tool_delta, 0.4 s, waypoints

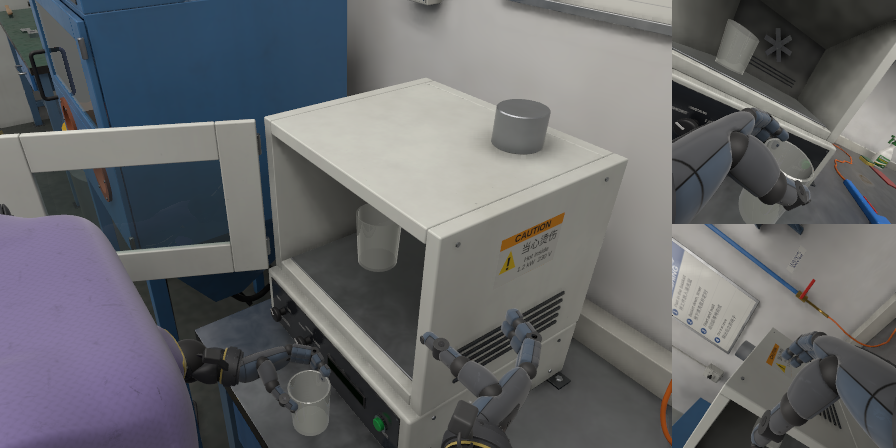R 149 437 446, -29 -11 95, 96 4 29, 83, tips 17 -11 104, 26 92 107, 7 92 107. L -53 714 607, 75 30 -59, -64 10 -76, 61, tips 17 -3 106, 26 -80 107, 7 -80 107. Camera 834, 0 55 84, 100 1 0

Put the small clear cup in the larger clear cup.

R500500500500500500500 L569466436503498498486t500487500i500511500m500506500
